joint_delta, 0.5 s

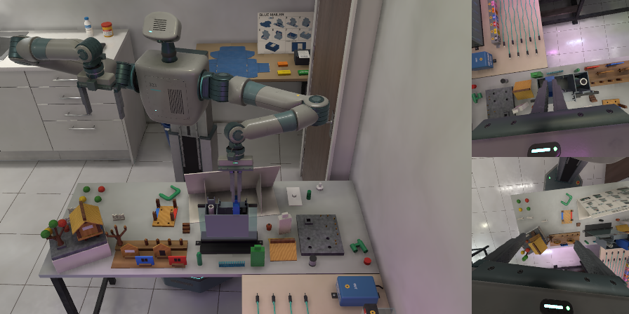R joints 129 34 -88 114 -51 97 -96, 425 -120 584, 0 0 -100, 0 100 0, 128. L joints 103 78 -101 135 -107 83 73, 496 411 322, 35 9 -93, 25 -97 0, 11. Torso joints 810. Base. Camera 1633 743 1491, -74 -22 -63, -26 96 -2

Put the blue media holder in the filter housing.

L448497441498411436529490 B500500500
